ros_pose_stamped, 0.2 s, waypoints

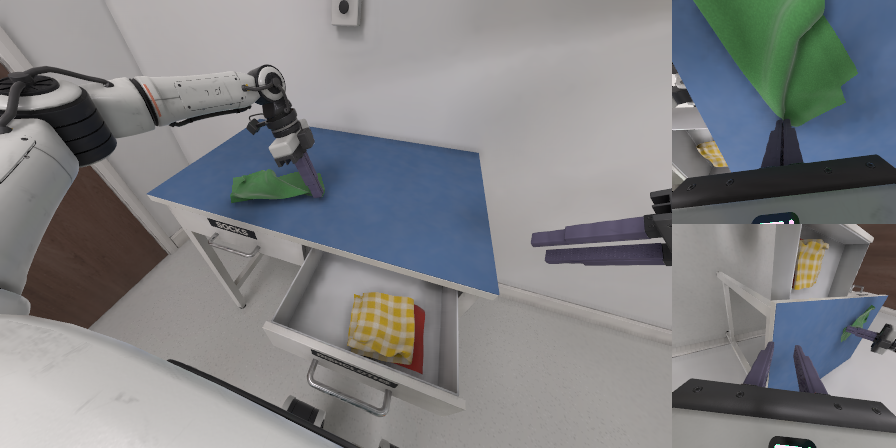R 492 -225 851, 30 60 -75, 0 78 62, 37. L 583 240 781, 5 -35 -94, 99 14 0, 2. Base. Head 20 46. Camera 146 28 1154, 66 24 -72, 34 -94 0
right_pose: {position: {x: 0.4923, y: -0.2253, z: 0.8512}, orientation: {x: 0.050, y: 0.933, z: 0.327, w: 0.142}}
right_gripper: {position: 0.0368}
left_pose: {position: {x: 0.5832, y: 0.2398, z: 0.7808}, orientation: {x: 0.646, y: 0.742, z: -0.118, w: 0.133}}
left_gripper: {position: 0.0017}
base: {forward: 0.0000, left: 0.0000, turn_left: 0.000}
head: {pan: 0.350, tilt: 0.798}

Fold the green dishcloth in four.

right_pose: {position: {x: 0.5012, y: -0.2362, z: 0.8468}, orientation: {x: 0.055, y: 0.922, z: 0.352, w: 0.150}}
left_pose: {position: {x: 0.5858, y: 0.2121, z: 0.7818}, orientation: {x: 0.639, y: 0.747, z: -0.119, w: 0.138}}
left_gripper: {position: 0.0033}
base: {forward: 0.0001, left: 0.0000, turn_left: 0.000}
head: {pan: 0.348, tilt: 0.799}
